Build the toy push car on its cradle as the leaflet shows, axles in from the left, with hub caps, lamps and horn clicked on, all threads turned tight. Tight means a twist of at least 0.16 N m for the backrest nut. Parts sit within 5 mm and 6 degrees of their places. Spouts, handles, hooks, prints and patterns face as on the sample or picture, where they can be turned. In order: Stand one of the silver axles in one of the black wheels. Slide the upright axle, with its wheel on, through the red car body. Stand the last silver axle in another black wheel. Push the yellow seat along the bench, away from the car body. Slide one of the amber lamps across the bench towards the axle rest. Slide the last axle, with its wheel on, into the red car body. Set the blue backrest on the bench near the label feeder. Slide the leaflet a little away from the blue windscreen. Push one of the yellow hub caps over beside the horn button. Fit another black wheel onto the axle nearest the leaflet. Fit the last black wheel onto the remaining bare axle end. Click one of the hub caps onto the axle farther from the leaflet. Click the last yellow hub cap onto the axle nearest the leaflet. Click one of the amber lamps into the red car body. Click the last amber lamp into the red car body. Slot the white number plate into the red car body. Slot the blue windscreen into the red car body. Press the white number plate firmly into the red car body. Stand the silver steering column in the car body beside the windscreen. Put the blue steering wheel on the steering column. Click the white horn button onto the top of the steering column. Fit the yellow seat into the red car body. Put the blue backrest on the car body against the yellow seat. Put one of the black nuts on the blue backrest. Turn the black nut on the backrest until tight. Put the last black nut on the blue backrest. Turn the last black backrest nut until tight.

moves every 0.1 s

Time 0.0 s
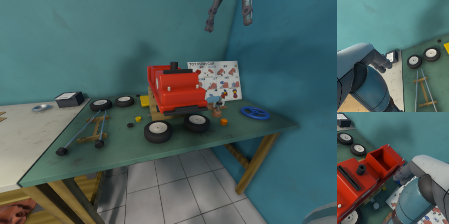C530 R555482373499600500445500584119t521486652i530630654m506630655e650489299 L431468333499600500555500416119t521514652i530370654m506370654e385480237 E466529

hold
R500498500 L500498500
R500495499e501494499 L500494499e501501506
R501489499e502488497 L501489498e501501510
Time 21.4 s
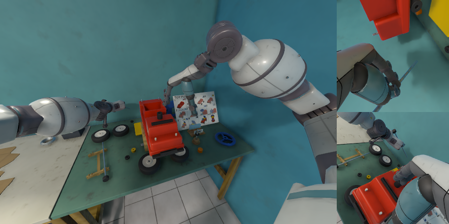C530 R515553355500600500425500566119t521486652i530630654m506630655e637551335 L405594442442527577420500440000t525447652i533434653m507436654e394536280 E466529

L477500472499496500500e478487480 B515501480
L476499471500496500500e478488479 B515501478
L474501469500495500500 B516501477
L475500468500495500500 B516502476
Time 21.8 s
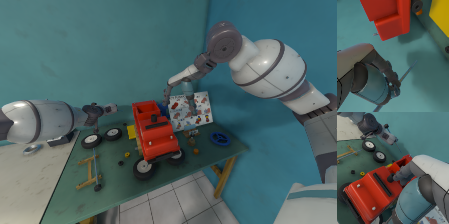C530 R515553355500600500425500566119t521486652i530630654m506630655e637552335 L395595429437527573425500434000t525447652i533434653m507436654e385531271 E466529

L475501465499495500500 B517502476
L475500465499495500500e480488475 B517502476
L475498465500495500500e481486473 B517501476
L477500465500495500500e482488473 B517501476
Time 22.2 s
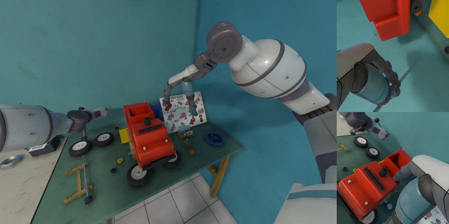C530 R515553355500600500425500566119t521486652i530630654m506630655e637552335 L384595414432528568429500429000t525447652i533434653m507436654e376526259 E466529

L478499465500495500500e483490474 B517501476
L480500466500496500500e484491474 B516502477
L480501467500496500500e484494474 B515502478
L481499468500496500500e487494476 B514501479
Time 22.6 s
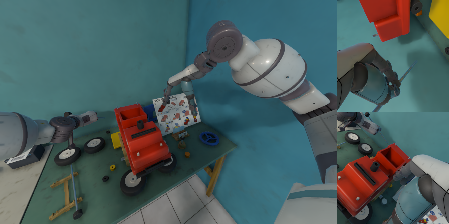C530 R515553355500600500425500566119t521486652i530630654m506630655e637552335 L375595399428528564434501425000t525447652i533434653m507436654e369523248 E466529

L483499470499496500500 B514501480
L486499473499496500500 B513501482
L488500476500496500500 B511501484
L489501478500497500500 B509501486
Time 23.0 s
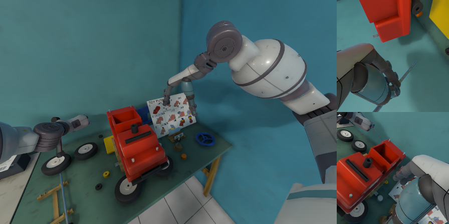C530 R515553355500600500425500566119t521486652i530630654m506630655e637552335 L369595388425528560438500422000t525447652i533434653m507436654e364521239 E466529

L491499480500498500500 B508501488
L492498484500498500500e496496489 B507501490
L495499488500498500500e498496493 B506500493
L497500493e499497496 B504500495
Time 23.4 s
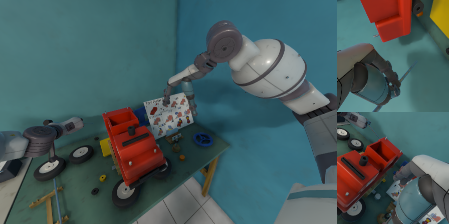C529 R515553355500600500425500566119t521486652i530630654m506630655e638552335 L366594382423528558440500420000t525447652i533434653m507436654e362520235 E466529

L498501496
hold
hold
hold
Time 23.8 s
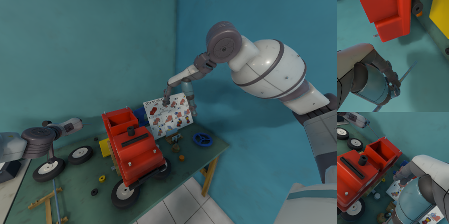C529 R515553355500600500425500566119t521486652i530630654m506630655e638552335 L365595381423528558440500420000t525447652i533434653m507436654e361520234 E466529

hold
hold
L500499501496500500500
L500497500492500500500e507483505
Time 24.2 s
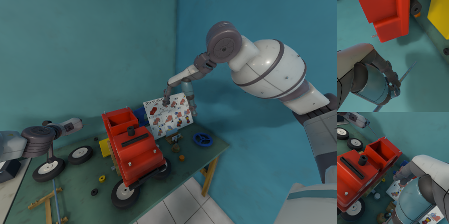C530 R515554355500600500425500566119t521486652i530630654m506630655e638552335 L365595381423530557440497420000t525447652i533434653m507436654e362519234 E466529

L500493500487499500500e512471507
L500495500484499500500e518465513
L501491502483499500500e527454519
L501495501481499499500e534452524
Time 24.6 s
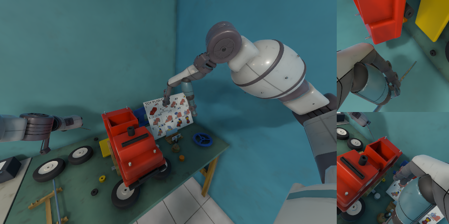C529 R515554355500600500425500566119t521486652i530630654m506630655e638552335 L365593381423541548441479422000t526447652i533434653m507436654e369506240 E466529

L501492501482499499500e540450526
L500493501483498499500e542456526
L498492501485498500500e535468522
L499494501486498500500e525482518
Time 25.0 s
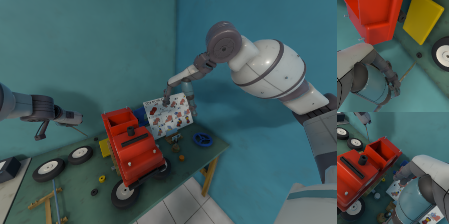C530 R515554355500600500425500566119t521486652i530630654m506630655e637552335 L364591381422551536442461428000t526447652i533434653m507436654e383489249 E466529

L499494501486498500500e517491514
L499496501484498499500e509501512
L499495502483499499500e500512511
L500495501482499499500e494521511
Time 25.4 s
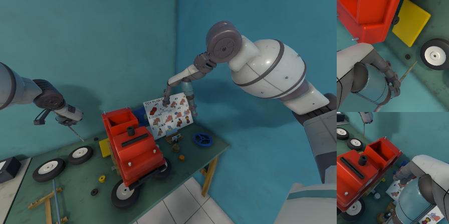C530 R515553355500600500425500566119t521486652i530630654m506630655e637552335 L364589381421557522443446438000t526447652i533434653m507436654e387489254 E466529

L500497500481499499500e494526514
L499501501484499500500e495527515
L500506501488499500500e496525514
L499513500493499500500e493525509
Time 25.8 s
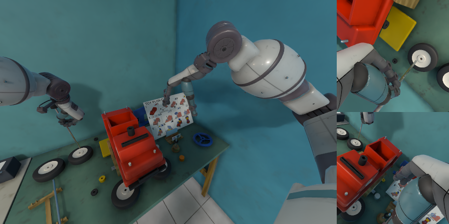C530 R515554355500600500425500566119t521486652i530630654m506630655e638552335 L364590380422561509443435450000t526447652i533434653m507436654e385500259 E466529

L499514500e491521502
L499510499e494512500
L500502499500500501500e498503499
hold
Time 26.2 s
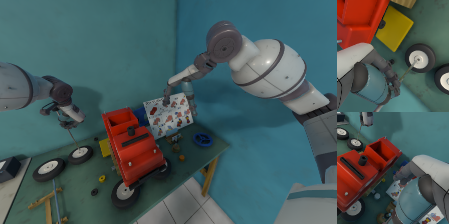C530 R515553355500600500425500566119t521486652i530630654m506630655e638552335 L364593380421561508444434450000t526447652i533434653m507436654e383505260 E466529

L501500500
hold
L500503500
L500504499e496506499
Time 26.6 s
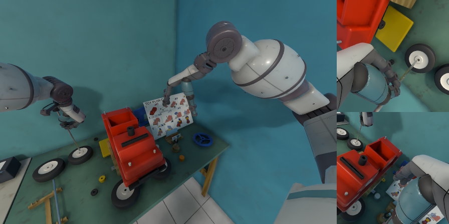C530 R515554355500600500425500566119t521486652i530630654m506630655e638552335 L364594380421561508444434450000t526447652i533434653m507436654e382506260 E466529

L500505498499500500500e494510498
L500505498e494511499
L501505499
L501505500
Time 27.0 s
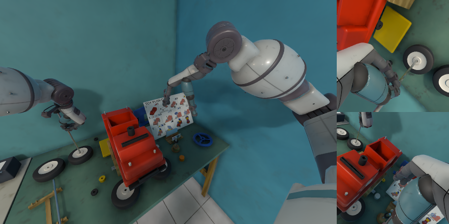C530 R515554355500600500425500566119t521486652i530630654m506630655e638552335 L364596380421561507444433451000t526447652i533434653m507436654e380510260 E466529

L500505501e498506501
L500505500e496509500
L500505500e495510499
L500506499e495511500
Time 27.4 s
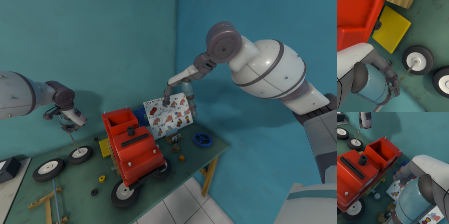C530 R515554355500600500425500566119t521486652i530630654m506630655e638552335 L364599380421561507444433451000t526447652i533434653m507436654e379513260 E466529

L500505500
L500506499
L500504500
L500504500
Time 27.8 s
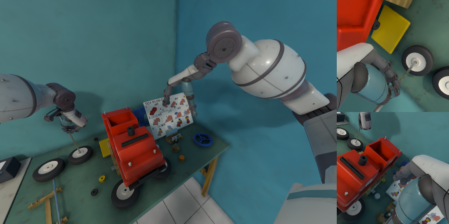C530 R515554355500600500425500566119t521486652i530630654m506630655e638552335 L364601380421561507444433451000t526447652i533434653m507436654e378515260 E466529

L500504500
L500504500
hold
hold
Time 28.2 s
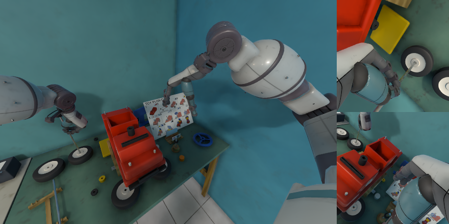C530 R515554355500600500425500566119t521486652i530630654m506630655e638552335 L364602380421561507444433451000t526447652i533434653m507436654e378516260 E466529

hold
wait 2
L500505500
L500510500
L500512500
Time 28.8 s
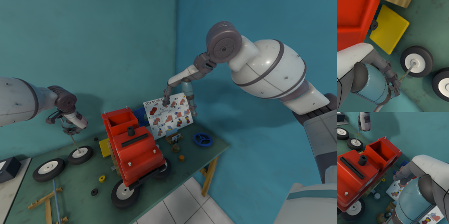C530 R515554355500600500425500566119t521486652i530630654m506630655e638552335 L364603380421561507444433451000t526447652i533434653m507436654e378517260 E466529

L500509500
L500506500
hold
hold
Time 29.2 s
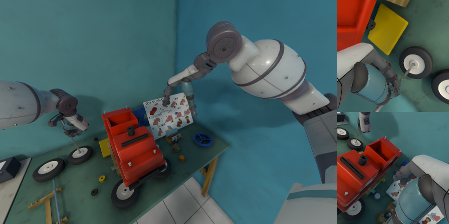C530 R515554355500600500425500566119t521486652i530630654m506630655e638552335 L364607380421561507444433451000t526447652i533434653m507436654e378519261 E466529

hold
E509504
E533516
E563530
E586541
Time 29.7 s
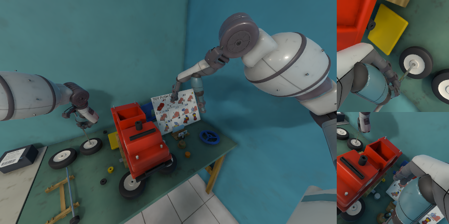C532 R528553354500600500433500574119t521486652i530630654m506630655e648551320 L381606394422561516439433457000t526447652i533434653m507436654e382518274 E472532

E589542
E569533
hold
Lt499478490i498509496
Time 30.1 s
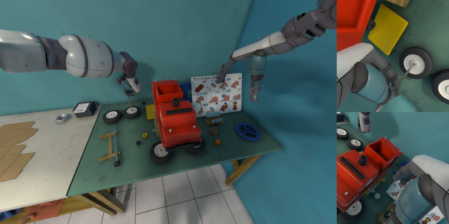C541 R566550341500600500459500591119t521486652i530630654m506630655e669548272 L438603425431561539429433478000t526447652i533434653m507436654e401515311 E490541

Lt499479489
hold
Lt498480489i499509496
Lt498481490i499508497
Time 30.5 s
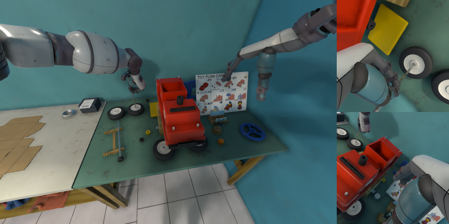C542 R568549340500600500461500592119t521486652i530630654m506630655e670548269 L442603426432561541428433480000t526447651i533434653m507436654e403514313 E491541

hold
Lt497486492i499503498m500508495
Lt496503498i501492501m501495499
Lt494521501i502482502m501487500
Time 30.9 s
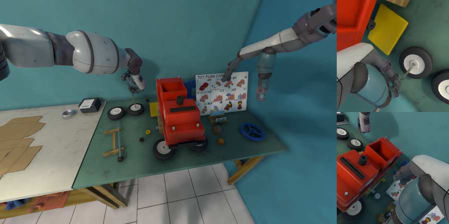C542 R568549340500600500461500592119t521486652i530630654m506630655e670548269 L442603426432561541428433480000t526447650i534433653m507436653e403514313 E491541

Lt494525503i502481503m501481502
Lt495525504i500485502m502482502
Lt499510501i499494500m501490501
Lt501501500
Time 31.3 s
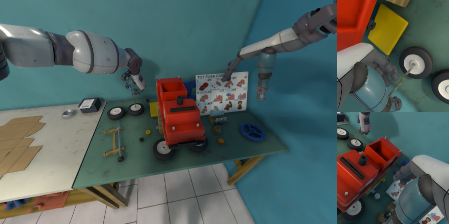C542 R568549340500600500461500592119t521486652i530630654m506630655e670548269 L442603426432561541428433480038t520473653i535413656m509415655e403514313 E491541

Lt501497500i499501499
Lm500501500
hold
Lt501499500
Li500501500
L500499495t501499500
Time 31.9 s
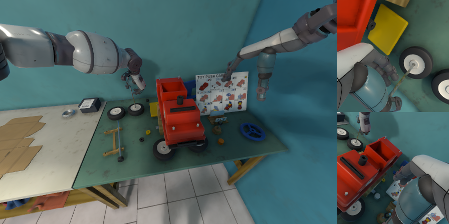C542 R568549340500600500461500592119t521486652i530630654m506630655e670548269 L442603426432561541428433480034t521470653i534414655m509416654e403514313 E491541

L499499488t500498500i499501500
L499498481i499501500e490488491
L499497477
L499496479500500501500
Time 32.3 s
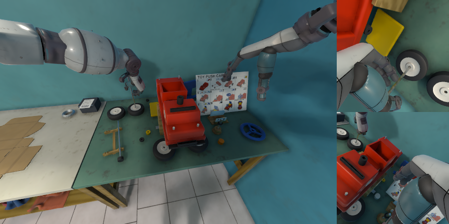C542 R568549339500600500461500592119t521486652i530630654m506630655e670548269 L441602419432561541428433480032t521468653i533416655m509416654e399510309 E491541

L499498485
L500500492
hold
hold
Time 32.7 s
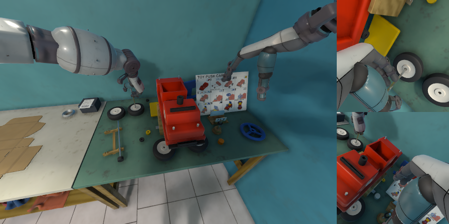C542 R568549339500600500461500592119t521486652i530630654m506630655e669548269 L441601415431560541429433480032t521468653i533416655m509416654e396509308 E491541

hold
hold
Lt500504501i501494500m500498500
Lt500523503i501473499m500484501
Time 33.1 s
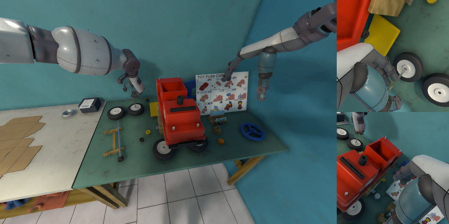C542 R568549339500600500461500592119t521486652i530630654m506630655e669548269 L441601415431560541429433480035t521470653i534413655m509415654e396509308 E491541

L500500500t500548497i499446490m499457496
Lt500564482i498439481m498441486
Lt500554476i496451477m497441476
Lt499532480
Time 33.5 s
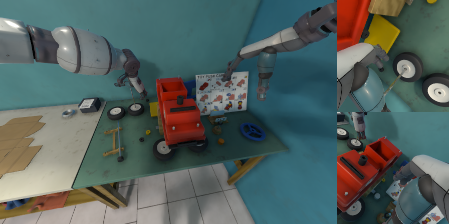C542 R568549339500600500461500592119t521486652i530630654m506630655e669548269 L441601415431560541429433480119t521537638i531347636m507350639e396509308 E491541

Lt500513488i498489491m498482488
Li499496497m499494496
Lt501501499m500499500
L500503501501498498500t500496503i500503504m500503504
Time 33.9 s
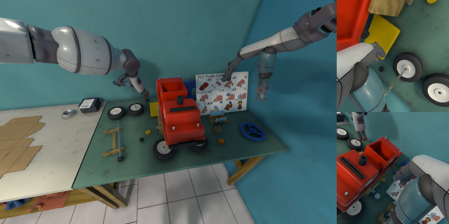C542 R568549339500600500461500592119t521486652i530630654m506630655e669548269 L441601415431560540429433479119t521544631i530340630m506340632e396509308 E491541

L500508502502496495500t500493507i500507507m500507507
L500515504504494492500t500489510i500511510m500510510
L501519506505492489500t500489509i500512510m500511510e492512499
L501522507506491487500i500502501m500501500e490514498
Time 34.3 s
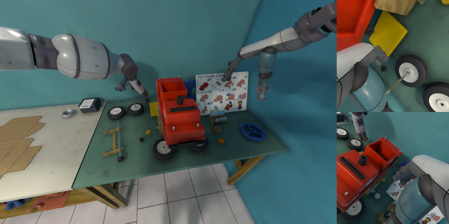C542 R568549339500600500461500592119t521486652i530630654m506630655e670548269 L441607416435566538424442470119t521534640i530350640m506349642e394512308 E491541

L501523507507491486500t500494504i500505502m500503500e486519497
L501524506507491485500t500504498i500502502m500503502e485519496
L501524507507491485500t500502498i500503503m500504504
L500525506507491486500t500502499i500502503m500503504
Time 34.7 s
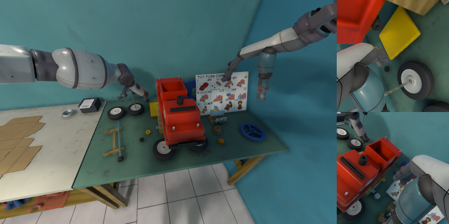C542 R568549339500600500461500592119t521486652i530630654m506630655e670548269 L442619420446576536419464453119t522532641i530354643m506354644e389520307 E491541

L500524507507491486500t500497501i500502502m500502502
L501524507507491486500t500496502i500504502m500503501
L500525506507491486500t500487505i500509504m500506502
L500523506507491487500t500499500i500501500m500501500e489526495
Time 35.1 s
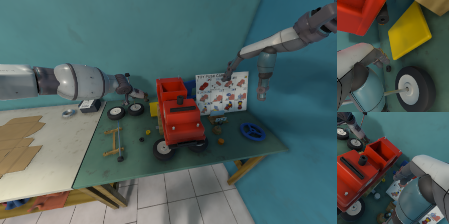C542 R568549339500600500461500592119t521486652i530630654m506630655e669548269 L443629422457583536422485439119t521524645i530360646m506358646e384531305 E491541

L500522505507491487500t500497501i500502501m500501500e490526495
L500517505506493490500t500505498i500495498m500497499e491526495
L500514503504495493500e492523495
L500507502503498496500
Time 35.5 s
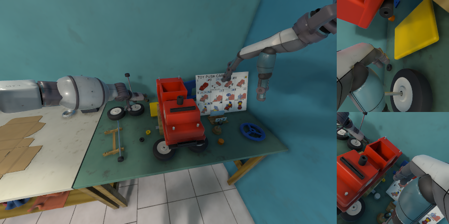C542 R568549340500600500461500592119t521486652i530630654m506630655e670548268 L444636424464585538427500431119t522527644i530356645m506356645e381541304 E491541

hold
L500500500
L501500500500500500500
hold
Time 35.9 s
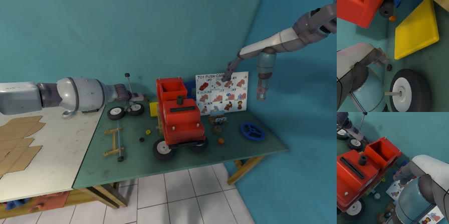C542 R568549340500600500461500592119t521486652i530630654m506630655e669548269 L444636425465585538427501431119t521528643i530356645m506356645e380543303 E491541

L499506502
L498516504
L497524505
L496525506
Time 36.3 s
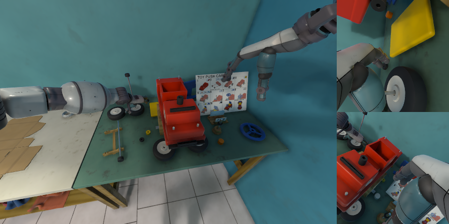C542 R568549340500600500461500592119t521486652i530630654m506630655e669548269 L443642426465585538427501431119t521528643i530356645m506356645e381546304 E491541

L496522505
L497518503
L498511502e504504503
L499504501e502499501
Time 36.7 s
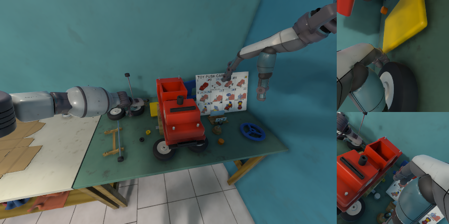C542 R568549339500600500461500592119t521486652i530630654m506630655e670548269 L442650428465585538427501431119t521528643i530356645m506356645e383551305 E491541

L500500500e500499500
hold
hold
hold
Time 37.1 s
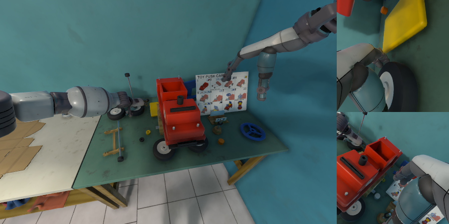C542 R568549339500600500461500592119t521486652i530630654m506630655e669548269 L442650427465585538427501431119t521528643i530356645m506356645e383551305 E491541

hold
L500499500
hold
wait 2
Lt500498501i500502501m500502501
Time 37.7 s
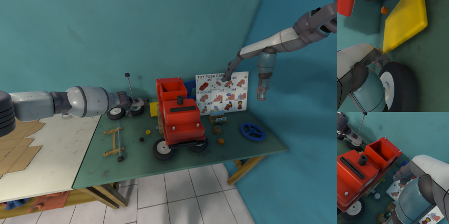C542 R568549339500600500461500592119t521486652i530630654m506630655e669548269 L442649427465585538427501431119t521528643i530356645m506356645e383551305 E491541

Lt500496503i500505504m500505504
Lt500496503
Lt500497502i500505503m500504503
Lt500498501i500507504m500505503
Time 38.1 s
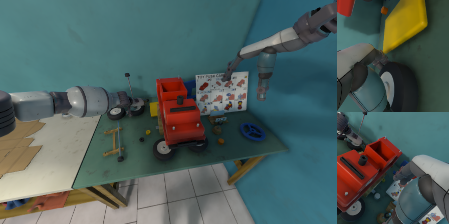C542 R568549339500600500461500592119t521486652i530630654m506630655e669548269 L442649427465585538427501431119t521524646i530362649m506361649e383551305 E491541

Lt500498501i500507504m500505503
Lm500505503
Lt500497502i500501500m500505503
Lt500496502m500505502
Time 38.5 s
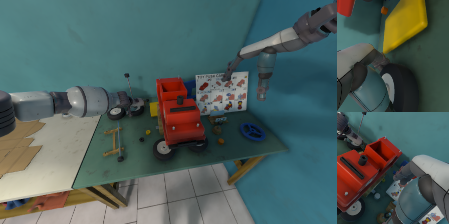C542 R568549339500600500461500592119t521486652i530630654m506630655e669548269 L442649427465585538427501431119t521521648i530367652m506367653e383551305 E491541

Lt500495503m500505502
Lt500501500m500505501
Lt500494501i500504501m500502500
Lt501480505i500513504m500507501
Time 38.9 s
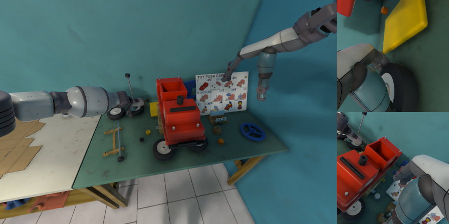C542 R568549339500600500461500592119t521486652i530630654m506630655e669548269 L442649427465585538427501431119t521519649i530368651m506369654e383551305 E491541

Lt501467506i499521505m500511501
Lt501466505i499520504m500513501
Li499519504m500514501
L500501501500500499500
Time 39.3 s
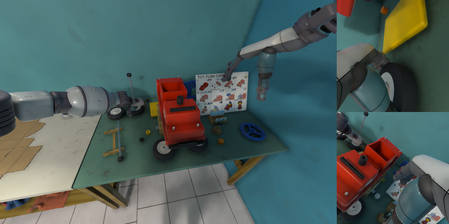C542 R568549339500600500461500592119t521486652i530630654m506630655e669548269 L442649427465585538427501431119t521515650i530370652m506368654e383550305 E491541

Lm500516502
Li499520505
hold
hold
